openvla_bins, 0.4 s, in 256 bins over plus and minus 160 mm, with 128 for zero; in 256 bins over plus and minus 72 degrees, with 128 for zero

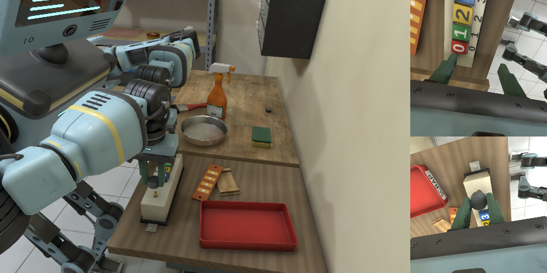R -122 102 634, -5 84 54, -99 -11 9, 28. L -140 31 788, -4 84 55, -99 -11 9, 75. Base. Camera 563, 4 -84 -55

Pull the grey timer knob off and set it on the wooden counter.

126 160 93 128 128 128 42 128 128 128 128 128 128 174 128 128 128
